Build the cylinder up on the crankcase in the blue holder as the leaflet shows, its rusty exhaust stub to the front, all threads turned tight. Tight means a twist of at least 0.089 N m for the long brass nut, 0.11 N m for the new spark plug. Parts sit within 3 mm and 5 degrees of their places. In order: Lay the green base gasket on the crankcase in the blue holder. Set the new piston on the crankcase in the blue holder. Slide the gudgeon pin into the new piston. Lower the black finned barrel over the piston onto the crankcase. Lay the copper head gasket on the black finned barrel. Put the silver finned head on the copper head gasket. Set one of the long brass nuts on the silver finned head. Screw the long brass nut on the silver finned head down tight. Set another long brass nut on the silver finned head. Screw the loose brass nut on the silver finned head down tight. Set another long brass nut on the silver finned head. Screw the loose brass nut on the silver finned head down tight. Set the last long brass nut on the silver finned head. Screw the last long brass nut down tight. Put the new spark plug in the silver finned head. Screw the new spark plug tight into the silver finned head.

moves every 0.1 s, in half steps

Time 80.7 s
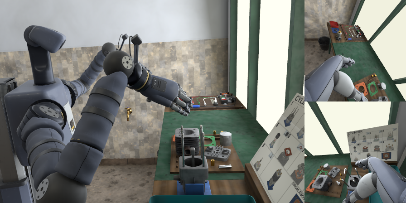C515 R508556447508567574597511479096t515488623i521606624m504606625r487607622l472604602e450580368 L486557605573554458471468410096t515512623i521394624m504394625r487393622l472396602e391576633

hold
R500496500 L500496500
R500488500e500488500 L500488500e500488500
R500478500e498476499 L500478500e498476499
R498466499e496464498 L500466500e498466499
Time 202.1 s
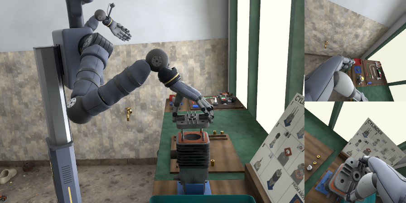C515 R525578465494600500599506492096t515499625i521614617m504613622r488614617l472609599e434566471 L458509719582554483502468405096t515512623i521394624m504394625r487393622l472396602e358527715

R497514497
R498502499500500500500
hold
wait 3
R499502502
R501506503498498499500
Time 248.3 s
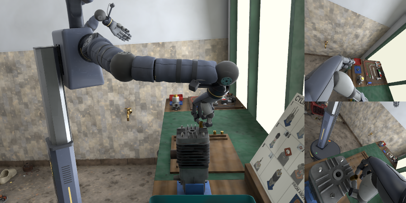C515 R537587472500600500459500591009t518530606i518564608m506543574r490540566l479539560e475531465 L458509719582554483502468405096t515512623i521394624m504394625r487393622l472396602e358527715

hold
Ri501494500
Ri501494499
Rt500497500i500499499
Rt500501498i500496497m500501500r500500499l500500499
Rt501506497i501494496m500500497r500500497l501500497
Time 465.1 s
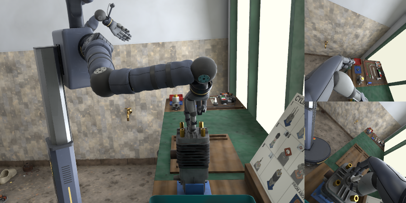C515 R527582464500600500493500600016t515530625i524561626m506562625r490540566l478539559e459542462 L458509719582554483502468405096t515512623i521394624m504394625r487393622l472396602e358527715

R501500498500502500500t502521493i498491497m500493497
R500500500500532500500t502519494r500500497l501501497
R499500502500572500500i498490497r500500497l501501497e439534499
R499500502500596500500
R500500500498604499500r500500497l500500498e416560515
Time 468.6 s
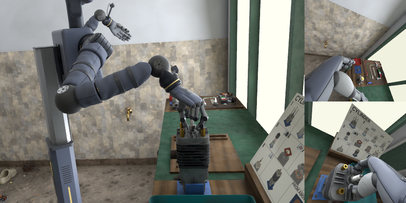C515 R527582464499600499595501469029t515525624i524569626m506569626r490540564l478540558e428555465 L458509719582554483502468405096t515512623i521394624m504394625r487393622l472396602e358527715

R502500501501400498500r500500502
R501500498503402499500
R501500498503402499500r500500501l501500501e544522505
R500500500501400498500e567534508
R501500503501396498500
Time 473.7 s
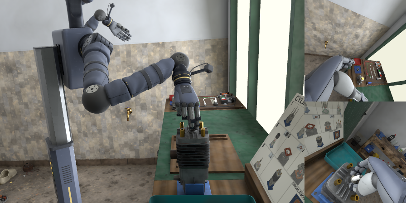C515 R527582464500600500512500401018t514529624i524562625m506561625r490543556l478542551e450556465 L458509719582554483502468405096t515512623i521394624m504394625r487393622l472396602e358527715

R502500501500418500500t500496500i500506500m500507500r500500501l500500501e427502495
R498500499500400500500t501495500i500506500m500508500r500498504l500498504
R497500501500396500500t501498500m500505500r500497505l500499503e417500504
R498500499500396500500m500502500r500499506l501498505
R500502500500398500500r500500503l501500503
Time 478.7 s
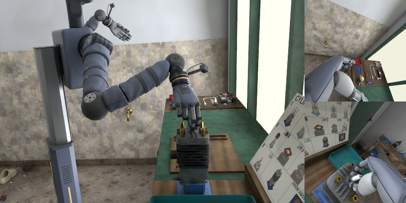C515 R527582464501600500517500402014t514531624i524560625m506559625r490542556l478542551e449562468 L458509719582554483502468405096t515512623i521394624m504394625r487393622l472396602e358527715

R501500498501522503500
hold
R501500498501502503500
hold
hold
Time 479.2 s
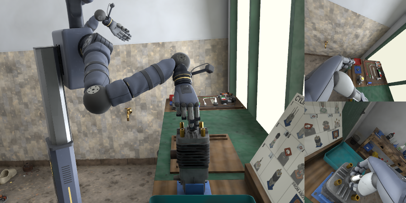C515 R527582464500600500507500400014t514530624i524560625m506559625r490542556l478542551e451557466 L458509719582554483502468405096t515512623i521394624m504394625r487393622l472396602e358527715

R501500498500498500500t502509498i499496499m500497499
R500500500500496500500t500501500i500499500m500499500
R500500500499496502500t500499500i500501500m500501500
R501500498499490502500t500498500i500502500m500503500
R502502501502454501500t500497500i500504500m500504500e459496494
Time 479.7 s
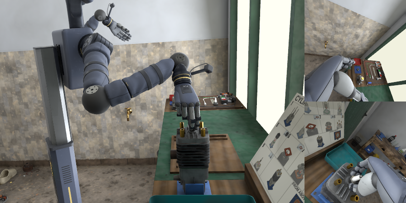C515 R527582464500600500516500401019t513527624i524562625m506562625r490542556l478542551e450556466 L458509719582554483502468405096t515512623i521394624m504394625r487393622l472396602e358527715

R500502500502418501500t501495500i500507500m500508500r500499502l500499501
R498500499500400500500t501497500m500507500r500499504l501498503e412500500
R497498501501396498500t501499500i500504500l501498506
R499498502501396498500r500499506l500499504
R500502500501398498500l500500502
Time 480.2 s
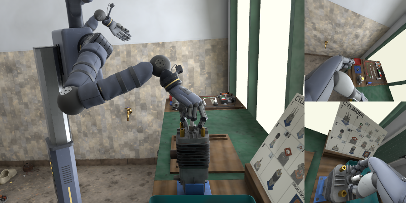C515 R527582464499600500589501454029t514525624i524568625m506569625r490541562l478540556e430556466 L457509719582554483502468405096t515512623i521394624m504394625r487393622l472396602e358527715

R503502499500398500500r500499505l500500502
R501500498501400498500r500500502
R501500498501402498500r500500502e514492493
R500500500501402498500m500499500l501500501e548526504
R501500503500400500500l501500501e571524504
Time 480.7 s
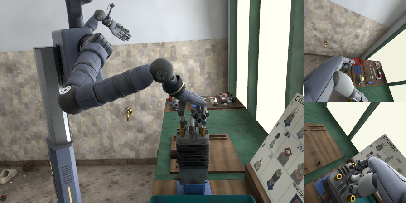C515 R527582464500600500590500544029t514525624i524569625m506569625r490540566l478540558e431555465 L457509719582554483502468405096t515512623i521394624m504394625r487393622l472396602e358527715

R502500501500396500500
R502500501500396500500l500499501
R500500500500396500500
R497502501500396500500m500502501e583444487
R499500502500400500500
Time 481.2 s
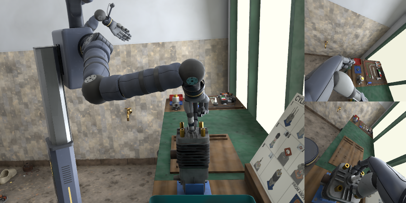C515 R527582464500600500514500599029t514525624i524569625m506569625r490540566l478539559e452547462 L458509719582554483502468405096t515512623i521394624m504394625r487393622l472396602e358527715

R500498500500432500500
R500498500500472500500
hold
hold
hold
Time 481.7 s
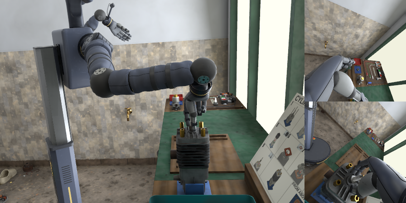C515 R527582464500600500492500600029t514525624i524569625m506569626r490540566l478539559e459542462 L457509719582554483502468405096t515512623i521394624m504394625r487393622l472396602e358527715

hold
Rt501505500i500495500m500495500
hold
Rt500505500i500495500m500494500
Rt500500499i500495500m500494500
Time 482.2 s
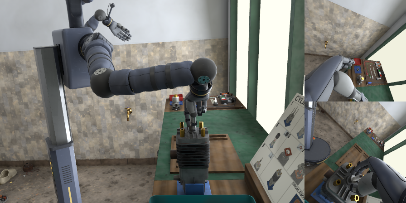C515 R527582464500600500493500600020t515528625i524563625m506563626r490540566l478539559e459542462 L458509719582554483502468405096t515512623i521394624m504394625r487393622l472396602e358527715

Rt500499500i500495500m500494500
Ri500495500m500494500
R500500500t501502500i500499500m500498499
Rt501508498i499497498m500497497r500500499l501500499
Rt501514497i499495498m500495497r500500497l501501497
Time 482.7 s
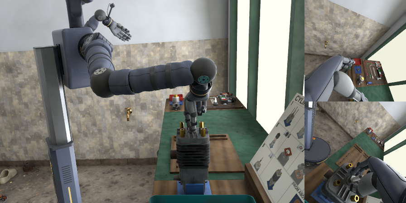C515 R527582464500600500493500600016t515529624i524560625m506559625r490540566l479539559e459542462 L458509719582554483502468405096t515512623i521394624m504394625r487393622l472396602e358527715

Rt501515496i499493498m500493497
R500500500500516500500t502514496i499492498r500500497l501500497e486500496
R500500500500556500500t502514496i498490497m499491497r500500497l501500498
R500500500500590500500t502515496l500500498
R500500500500602500500t502516495r500500497l500500498
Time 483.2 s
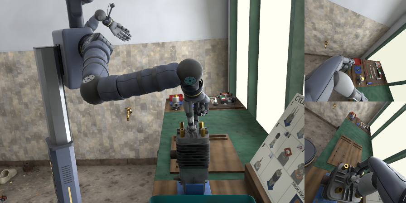C515 R527582464500600500539500592014t514530624i524559625m506558625r490540561l479540554e450547462 L458509719582554483502468405096t515512623i521394624m504394625r487393622l472396602e358527715

R501500498500604500500l500500498e423562520
R501500498500606500500r500501497l500501498
R500500500500606500500m500492496r500501497l500501498
R500502500500604500500
R500502500500604500500e460526519
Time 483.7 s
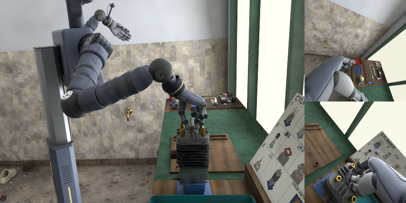C515 R527582464500600500598500519014t514530624i524559625m506558625r490541557l478541552e432559467 L458509719582554483502468405096t515512623i521394624m504394625r487393622l472396602e358527715

R500500500500604500500r500501499l500501499
R500500500500604500500
R500502500500604500500
R500500500500604500500r500502499
R500500500499604502500e562498493
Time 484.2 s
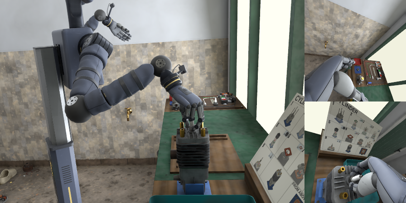C515 R527582464501600500571500429014t514530624i524559625m506558625r490543556l478542551e433565470 L458509719582554483502468405096t515512623i521394624m504394625r487393622l472396602e358527715

R500500500499596502500e570488490
R500500500499578502500
R500500500501562503500
R500500500501554503500e550480492
R500500500501544503500e535444472
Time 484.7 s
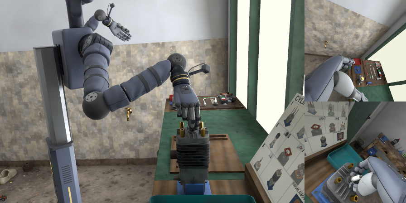C515 R527583464501600500514500401014t514530624i524559625m506558625r490543556l478542551e449562469 L458509719582554483502468405096t515512623i521394624m504394625r487393622l472396602e358527715

R500500500501524503500
R500500500501508503500e509478491
hold
hold
R500500500500498500500t502510497i499494498m500496498
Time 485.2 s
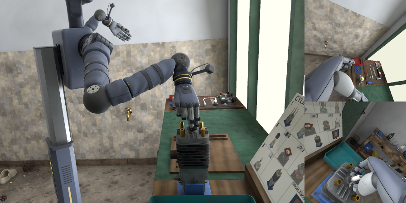C515 R527583464500600500508500400014t514530624i524559625m506558625r490543556l478542551e451556466 L458509719582554483502468405096t515512623i521394624m504394625r487393622l472396602e358527715

Rt500502500i500499500m500499500
R500500500500496500500t500499500i500501500m500501500
R500500500500488500500t500498500i500503500m500503500
R502502501500454500500t500497500i500504500m500504500
R502502501500418500500t500494500i500508500m500509500r500499501l500499501e427502495
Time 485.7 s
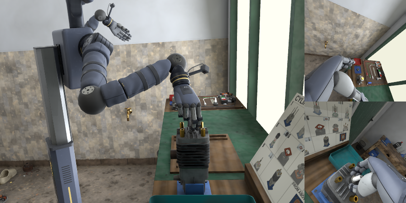C515 R527583464500600500532500405022t514526624i524563626m506562625r490543556l478542551e446557465 L458509719582555483502468405096t515512623i521394624m504394625r487393622l472396602e358527715

R497500501500400500500t501497500m500509500r500499502
R497498501500398500500t501500500r500498506l500499504
R500498500500398500500m501502500r500499504l501498505e430492503
R503500499501396498500r500499506l501499506
R503502499501398498500r500499505l500500503
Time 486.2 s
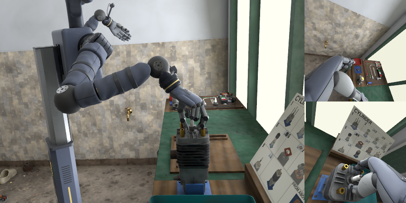C515 R527582464499600500596500472029t515525624i524569626m507569625r490541563l479539557e427555465 L457509719582554483502468405096t515512623i521394624m504394625r487393622l472396602e358527715

R501502498501400498500r500499503l500500503
R499500497502402501500m500499500r500500502e518496495
R500500500500402500500e552530506
R501500503500400500500e570526506
R501500503500396500500
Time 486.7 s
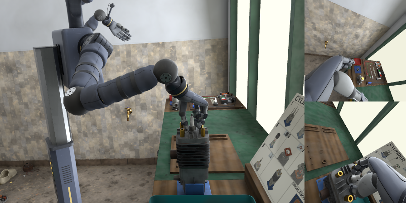C515 R527582464500600500580500560029t515525624i524569626m507569625r490540566l478539559e435556465 L458509719582554483502468405096t515512623i521394624m504394625r487393622l472396602e358527715

R502500501500396500500
R500500500500396500500m500501500
R497502501500396500500e581444486
R500500500500398500500
R500500500499432502500
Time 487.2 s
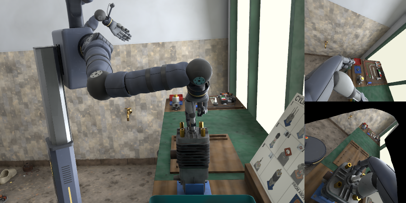C515 R527582464500600500498500600029t515525624i524569626m506569625r490540566l478539559e456544462 L458509719582554483502468405096t515512623i521394624m504394625r487393622l472396602e358527715

R500498500500474500500
R498500499
Re499494497
hold
hold
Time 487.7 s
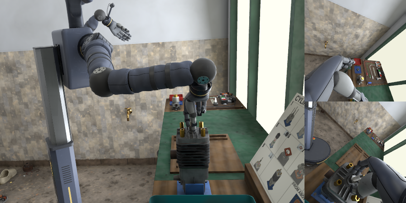C515 R527582464500600500493500600029t515525624i524569626m506569625r490540566l478539559e459542462 L457509719582554483502468405096t515512623i521394624m504394625r487393622l472396602e358527715

hold
hold
Rt500505500i500494500m500495500
hold
Rt500505500i500494500m500495500
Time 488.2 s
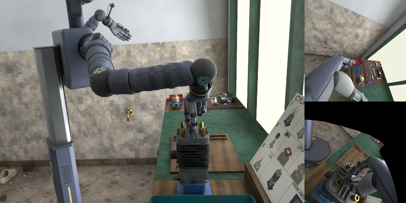C515 R527582464500600500493500600021t514528624i524563626m506565625r490540566l478539559e459542462 L458509719582554483502468405096t515512623i521394624m504394625r487393622l472396602e358527715

Rt500499500i500494500m500495500
Ri500494500m500495500
Ri500497500m500495500
Ri499499499m500495500
Rt501504499i499496498m500499499
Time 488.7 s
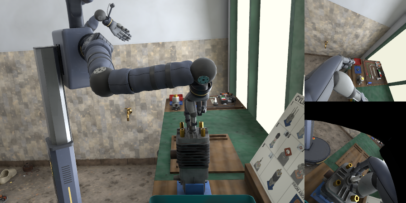C515 R527582464500600500493500600018t514527624i524560626m507559626r490540566l478539559e459542462 L458509719582554483502468405096t515512623i521394624m504394625r487393622l472396602e358527715

Rt501510498i499493498m499497498r500500498l501500499
Rt501514497i499491498m499495497r500500497l501500497
R500500500500516500500t501512497
R500500500500558500500i498491497m500494497r500500497l501500497
R500502500500594500500m500495498r500500497e420546501
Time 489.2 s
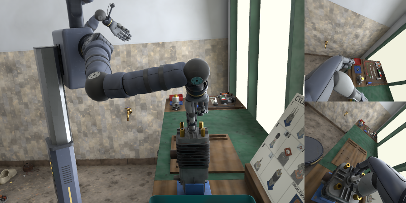C515 R527583464500600500522500598014t514529624i525558626m506558624r491540562l479539556e455545462 L458509719582555483502468405096t515512623i521394624m504394625r487393622l472396602e358527715

R499500497500608500500t502513497i498491497l500500498e413560513
R499500497500612500500t503515496i498491497m500495498r499500497l500500498e419568524
R501502498500612500500t504516495i497489496m500493497l500500498
R500502500500612500500t504517495r500501497l500501498
R498502499500610500500
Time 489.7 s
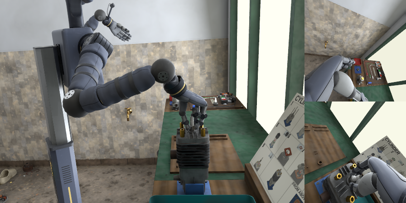C515 R527583464500600500595500530014t514530624i524559626m506558625r490541558l479540553e433559467 L458509719582554483502468405096t515512623i521394624m504394625r487393622l472396602e358527715

R498502499500610500500r500501498l500501499
R500502500499610502500e489524515
R500502500499612502500
R500502500500612500500r500501499l500501499
R500502500500610500500e558504498
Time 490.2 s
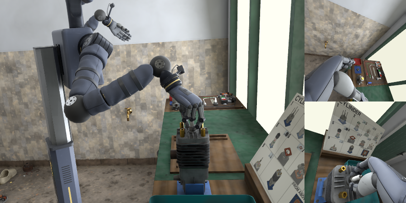C515 R527583464501600501575500434014t514530624i524558626m506558625r490542556l478541551e433565470 L458509719582554483502468405096t515512623i521394624m504394625r487393622l472396602e358527715

R500502500499608502500e575488490
R500500500499594502500
R500500500499556502500
hold
hold
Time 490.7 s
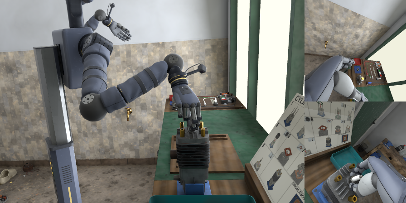C515 R527583464501600500529499404014t513530624i524558626m506558625r490542556l478542551e446564470 L458509719582554483502468405096t515512623i521394624m504394625r487393622l472396602e358527715

R500500500501498503500t505515496m500495498r499501500
R500502500501496503500t502507498i499495498m500498499
Rt500499500i500501500m500501500r500499500
R500502500499490502500t500498500i500502500m500502500r501499500
R502502501499456502500t500497500i500503500m500503500e463496494
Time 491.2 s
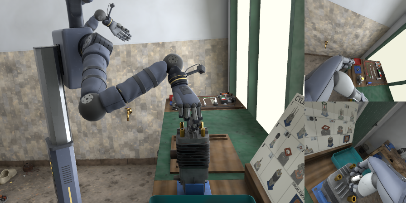C515 R527583464500600500538500407018t513527624i524560626m506560625r490542556l478542551e445564469 L458509719582554483502468405096t515512623i521394624m504394625r487393622l472396602e358527715

R502502501502420501500t500497500i500504500m500504500
R497500501502404501500t501495500i500509500m500508500r500499502l500499501
R497498501501402498500t501499500i500507500m500508500r499499506l501498505e435490499
R500500500501402498500t502501500m500505500r499499505l500499504
R501502498501402498500l500499503
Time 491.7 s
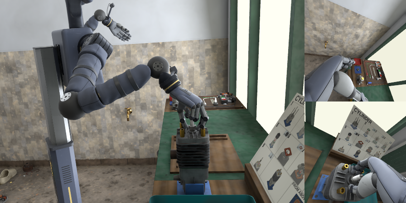C515 R527583464499600500596501471029t514525624i524569626m506569625r490540561l478540555e429561468 L457509719582554483502468405096t515512623i521394624m504394625r487393622l472396602e358527715

R503502499501402498500r500500502l500500502
R501500498501408498500m500499500r500500502e521502498
R500500500501442498500r500500502l501500502
R501500503500478500500r500500502
Rr500500502l500500502
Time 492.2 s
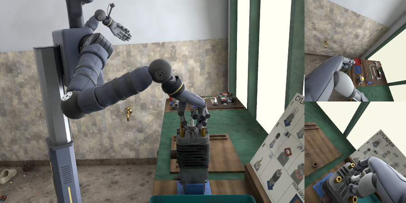C515 R527583464500600500597500525028t515525624i524569626m506568625r490540564l479539558e431560468 L458509719582554483502468405096t515512623i521394624m504394625r487393622l472396602e358527715

R497498501500500500500r500500502l500500502
R498500499
hold
hold
hold
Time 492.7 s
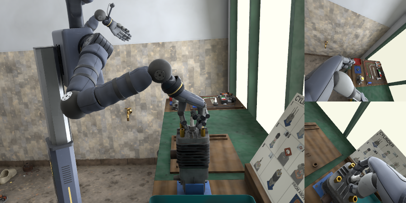C515 R527583464500600500597500525028t515525624i524569626m506568625r490540566l478539559e431560468 L458509719582554483502468405096t515512623i521394624m504394625r487393622l472396602e358527715

Rt500504500i500493499m500496500
hold
Rt500504500m500496500
Rt500504500i500496500m500496500
Rt500499500i500496500m500496500
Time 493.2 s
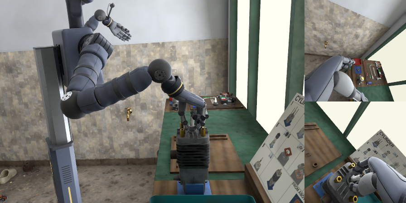C515 R527583464500600500597500524018t515529624i524562625m506563625r490540566l478539559e431560468 L458509719582554483502468405096t515512623i521394624m504394625r487393622l472396602e358527715

Ri499501500m500496500
Rt501505499i499498499m500499499
Rt502518495i498492497m500494497r500500498l501500498
Rt502523493i498489497m499491496r500500497
Rl501500497
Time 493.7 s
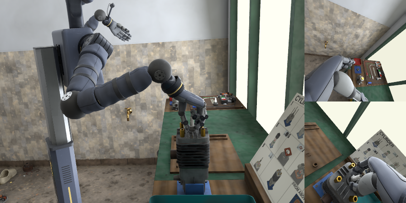C515 R527583464500600500597500524015t515531624i523561625m506561624r490540564l479539558e431560468 L458509719582554483502468405096t515512623i521394624m504394625r487393622l472396602e358527715

R500500500500506500500i498488496r500500497
R502500501500518500500m500491496r500500497l500500498
R500500500500526500500r500500497l500500498
R500500500500526500500r500500497l500500498
R501500498498526499500
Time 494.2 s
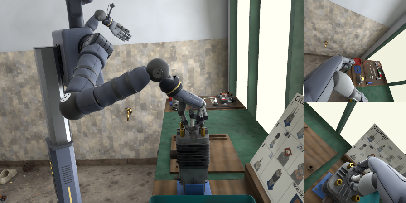C515 R527583464500600500600500506014t512531624i523560625m506560624r490540560l479540554e429561468 L458509719582554483502468405096t515512623i521394624m504394625r487393622l472396602e358527715

R501500498498528499500t505520493r500501497l500501498
R501500498500528500500t506522492l500501498
R501500498500528500500t506520493m500493497
R501498498500528500500t507523492i498488496m500491496r500501499l500501499
R501498498500528500500t508526490i498487495m500490495l500501499
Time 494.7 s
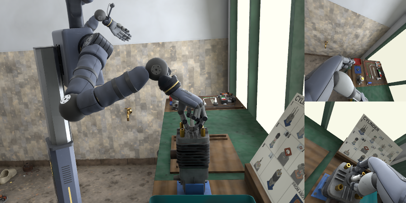C515 R527583464500600500598500480013t511532624i524559625m506560624r490541557l478541552e429563470 L458509719582554483502468405096t515512623i521394624m504394625r487393622l472396602e358527715

R503500499500528500500t509529488i497486494m499488494r500501499
R501500498500528500500r499501499
R501498498500522500500r499501499
Rt511528488
hold
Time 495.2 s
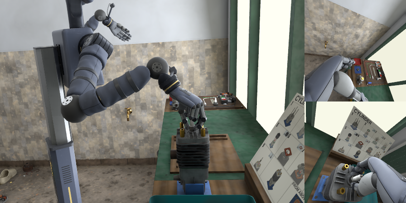C515 R527583464500600500593500463012t510533623i523559625m505559624r490542556l478542551e430564470 L458509719582554483502468405096t515512623i521394624m504394625r487393622l472396602e358527715

hold
Rt507515496i499493498m500494498
Rt500499500i500499500m500499500
Rt500498500i500501500m500501500
Rt500498500i499503500m500503500
Rt500498500i500504500m500504500
Rt502493500i500508500m500509500r500499502l500499501
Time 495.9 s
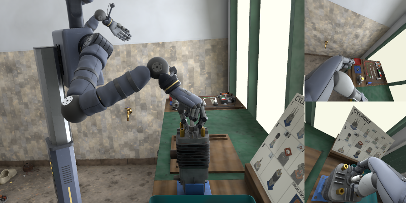C515 R527583464501600500593500463019t510529624i523562625m505563624r490542556l478542551e430564470 L458509719582554483502468405096t515512623i521394624m504394625r487393622l472396602e358527715

Rt504484500i500516500m500516500r501497503l500500503
Rt504482501i500519501m501519501r500498506l500499503
Rt503487500r500499504l501498506
Ri500507500m501508501r500500503
Rt501498500r500500502l500500503
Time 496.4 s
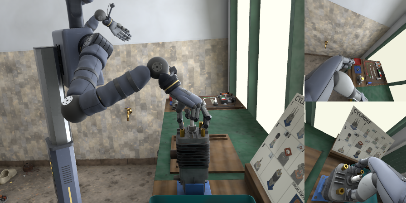C515 R527583464500600500593500463058t514510624i524583626m506584625r490540562l478539557e430564470 L458509719582554483502468405096t515512623i521394624m504394625r487393622l472396602e358527715

Rm500501500r500500502l500500502
Ri500501500r500500502
Rr500500502
R500490500r500500502
R500470500
R500452500l501500500
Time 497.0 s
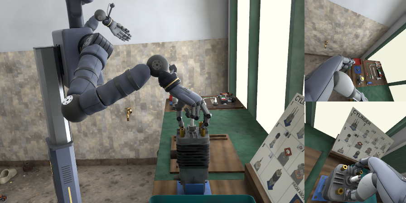C515 R527580464500600500593500463060t515509624i524584625m506585625r490540566l478539559e431563470 L458509719582554483502468405096t515512623i521394624m504394625r487393622l472396602e358527715

R500440500
R506434507498500499500
R513434519496500494500
R526438540494498484500
R541446565491496476500
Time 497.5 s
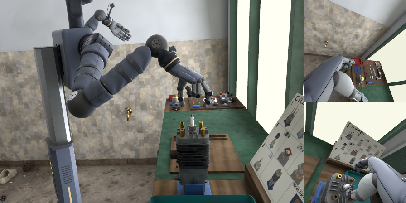C515 R529564467504600498593495463060t515509624i524584625m506585625r490540566l479539559e438559467 L458509719582554483502468405096t515512623i521394624m504394625r487393622l472396602e358527715

R550454578489494471500
R554464584490494469500e534492498
R553478581490494469500e529492498
R547492574491494472500e524496500
R536504556493496477500
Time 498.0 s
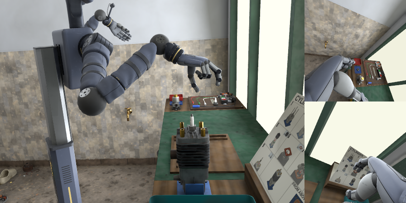C515 R545555489533594489589465471060t515509624i524584625m506585625r490540566l479539559e446558466 L458509719582554483502468405096t515512623i521394624m504394625r487393622l472396602e358527715

R523512537496496485500
R511514518500498491500
R504508506
hold
hold
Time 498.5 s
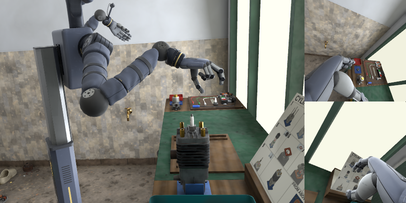C515 R549557494540591488586458473060t515509624i524584625m506585625r490540566l479539559e447559467 L458509719582554483502468405096t515512623i521394624m504394625r487393622l472396602e358527715

hold
hold
hold
hold
hold
